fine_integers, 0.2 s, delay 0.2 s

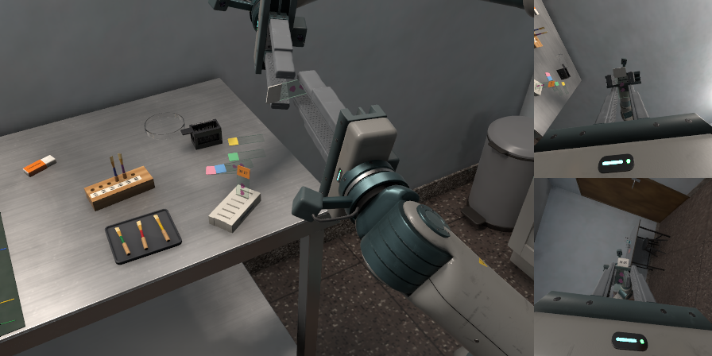R 588 -330 324, 42 90 -10, 8 -14 -99, 37. L 565 -306 320, -15 -98 12, -8 13 99, 25. Camera 889 207 678, -35 -69 -64, -88 47 -2
58827,-32984,32385,-16654,2528,-4239,3651,56474,-30647,32018,14396,-1840,-434,2547

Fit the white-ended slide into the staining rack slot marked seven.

58833,-32962,32453,-16637,2543,-4231,3351,56475,-30706,32008,14398,-1846,-428,2298
